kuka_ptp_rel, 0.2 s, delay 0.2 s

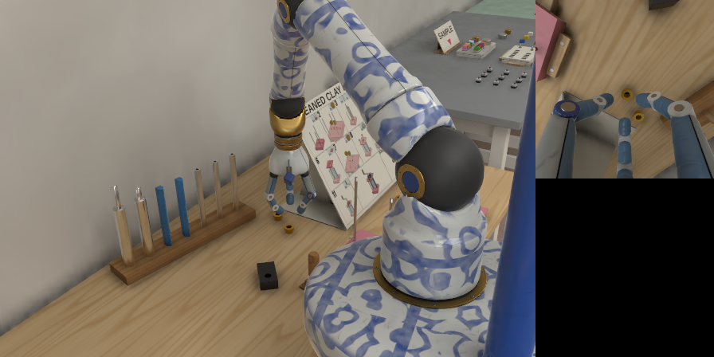R joints 31 53 -16 95 23 36 -53, 425 -330 81, 0 1 -100, 99 -11 0, 36, tips 0 -26 146, 22 13 146, -23 13 147. Torso joints 584. Base. Camera -45 716 785, 39 -78 -48, -90 -42 -5

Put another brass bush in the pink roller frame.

PTP_REL {A1 0.10, A2 0.38, A3 0.16, A4 -0.04, A5 0.08, A6 -0.37, A7 -0.08}
